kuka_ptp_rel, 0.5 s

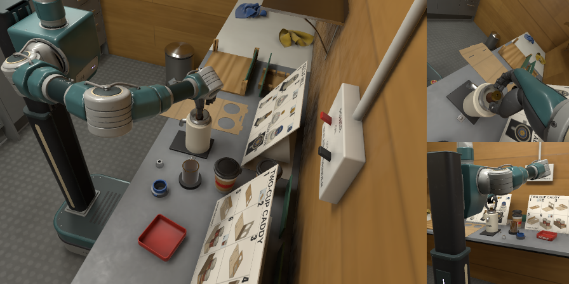R joints 102 24 -108 91 -49 52 126, 487 78 190, -1 -1 -100, -26 97 -1, 36, tips 15 21 124, 24 73 125, 6 72 125, -10 40 66, -21 38 59. Torso joints 690. Base. Camera 689 -745 912, -12 68 -72, 96 25 8

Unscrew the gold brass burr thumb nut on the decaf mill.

PTP_REL {A1 0.04, A2 0.02, A3 -0.06, A4 0.08, A5 -0.09, A6 0.04, A7 0.18}
GRIP(26.7)
SET_thumb({thumb_x -0.1, thumb_y 4.0, thumb_z 1.0})
SET_index({index_x 0.0, index_y -5.2, index_z -0.1})
SET_middle({middle_x 0.8, middle_y -5.0, middle_z 0.0})
